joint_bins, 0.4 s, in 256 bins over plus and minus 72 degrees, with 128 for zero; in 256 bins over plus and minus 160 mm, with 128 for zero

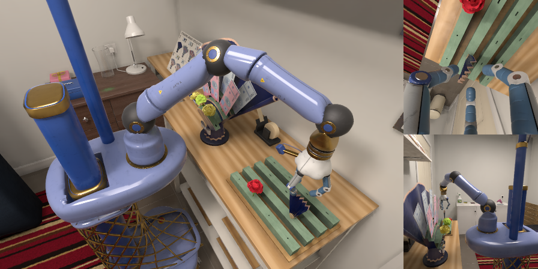R joints 25 47 -46 73 34 73 -70, 435 -425 195, -1 1 -100, 100 0 -1, 46, tips 0 -31 146, 26 16 147, -27 16 146. Torso joints 594. Base. Camera -6 -645 754, 34 68 -65, 89 -46 -2

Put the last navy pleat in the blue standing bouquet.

130 130 129 125 129 129 128 83 128 128 128 128 128 128 128 128 128 128 128 128 128
